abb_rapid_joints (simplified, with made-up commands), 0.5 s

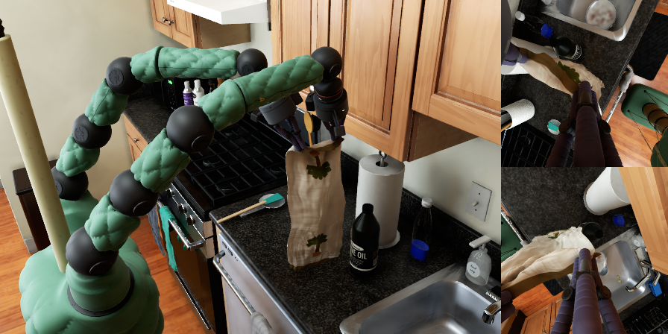R joints -4 37 -4 51 -7 77 -96, 700 -221 494, 33 22 -92, 93 7 36, 3. L joints -42 45 -6 65 -17 61 2, 591 -213 493, 37 -30 -88, -67 -74 -3, 4. Torso joints 371. Camera -7 -1103 1027, 39 78 -49, 88 -48 -5
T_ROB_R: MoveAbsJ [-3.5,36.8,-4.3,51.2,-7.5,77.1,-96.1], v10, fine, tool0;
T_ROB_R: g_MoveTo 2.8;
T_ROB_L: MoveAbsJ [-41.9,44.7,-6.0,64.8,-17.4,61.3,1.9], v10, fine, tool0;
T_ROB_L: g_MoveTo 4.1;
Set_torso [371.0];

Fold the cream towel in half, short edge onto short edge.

T_ROB_R: MoveAbsJ [-1.6,38.6,-4.6,49.4,-6.7,79.2,-98.0], v40, fine, tool0;
T_ROB_R: g_MoveTo 0.0;
T_ROB_L: MoveAbsJ [-42.9,48.0,-5.9,61.6,-18.4,63.2,2.9], v40, fine, tool0;
T_ROB_L: g_MoveTo 0.0;
